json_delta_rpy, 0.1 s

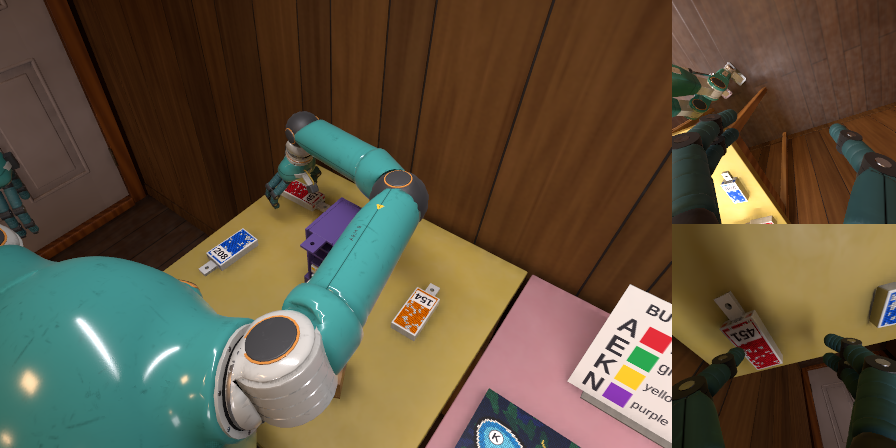R 609 4 76, 18 25 -95, -81 59 0, 88, tips 0 -53 146, 12 52 147, -12 52 147. L 281 458 170, 3 -4 -100, 68 73 -1, 102, tips 0 60 146, 12 -59 147, -12 -59 147. Base. Camera -146 -373 832, 65 23 -72, 33 -94 0

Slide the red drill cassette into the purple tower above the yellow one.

{"right": {"position": {"x": 13.7, "y": -8.4, "z": -1.9}, "rotation": {"roll": -0.2, "pitch": 0.0, "yaw": 4.5}}}
